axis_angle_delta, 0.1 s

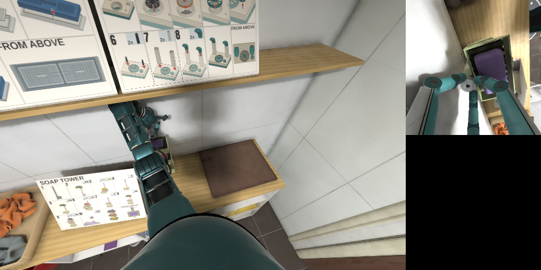R 594 268 1119, -1 -1 -100, -86 51 0, 23, tips 0 -25 152, 8 5 153, -22 13 152. Base. Head 1 49. Camera 108 1 1678, 66 1 -75, 2 -100 0

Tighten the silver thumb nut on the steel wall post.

position: 0.1 0.1 0.0; rotation: 0.02 -0.02 -1.00 0.7; gripper: 0.7; thumb: 0.0 1.8 -0.7; index: -2.1 -1.2 -1.6; middle: 2.1 -1.2 -1.1
base: 0.0 0.0 0.0
head: 0.2 0.0
